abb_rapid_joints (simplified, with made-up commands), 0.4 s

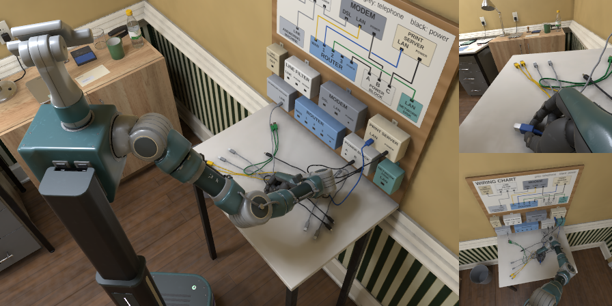R joints -19 44 30 56 100 -100 -66, 216 -459 12, -32 62 -72, 87 49 4, 0, tips 17 35 123, 17 57 124, 7 44 68, -10 40 60, -21 40 54. Torso joints 864. Base. Camera -626 -485 1248, 64 11 -76, 8 -99 -8
MoveAbsJ [-19.2,44.4,29.6,56.4,100.2,-100.0,-66.1], v10, fine, tool0;
g_MoveTo 0.0;
Set_thumb [17.1,35.4,123.1];
Set_index [16.6,57.1,124.2];
Set_middle [6.7,43.9,68.1];
Set_ring [-9.7,40.2,59.9];
Set_little [-20.6,39.9,54.5];
Set_torso [863.9];
Set_base [0.0,0.0,0.0];

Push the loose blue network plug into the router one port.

MoveAbsJ [-20.8,44.6,31.1,59.1,101.0,-100.4,-64.2], v30, fine, tool0;
Set_thumb [16.9,51.7,117.6];
Set_index [18.7,41.6,118.2];
Set_middle [6.8,43.9,64.1];
Set_ring [-9.7,41.5,57.0];
Set_little [-20.9,40.4,51.7];
